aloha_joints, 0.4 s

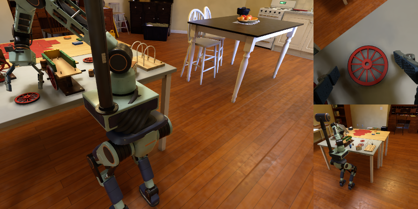R joints -52 44 -33 91 50 86 28, 348 345 875, -55 27 -79, 44 90 0, 121. Torso joints 272. Base. Camera -664 394 1320, 63 -56 -54, -65 -76 3
[-0.911, 0.776, -0.573, 1.592, 0.867, 1.492, 0.482, 0.88, 0.272, 0.000, 0.000, 0.000]

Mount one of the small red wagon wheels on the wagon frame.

[-0.917, 0.815, -0.542, 1.631, 0.894, 1.423, 0.451, 0.88, 0.272, 0.000, 0.000, 0.000]
